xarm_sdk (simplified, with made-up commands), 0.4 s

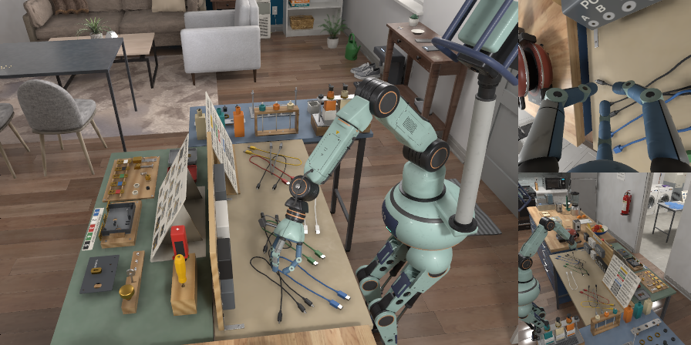R 559 328 980, 39 51 -77, -49 -59 -64, 27, tips 0 -21 146, 19 11 146, -18 11 146. Base. Camera 706 1237 1965, -9 -82 -57, -99 12 -2
arm.set_servo_cartesian([558.6, 328.0, 980.0, -140.0, 1.4, -38.9])
arm.set_gripper_position(159)
arm.move_thumb(0.0, -20.8, 146.1)
arm.move_index(18.9, 10.9, 146.1)
arm.move_middle(-18.3, 11.0, 146.4)
base.move(0.0, 0.0, 0.0)

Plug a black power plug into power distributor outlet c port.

arm.set_servo_cartesian([559.5, 370.0, 932.4, -133.2, -0.3, -21.8])
arm.move_index(18.9, 11.0, 146.1)
base.move(-0.1, -0.1, 0.0)
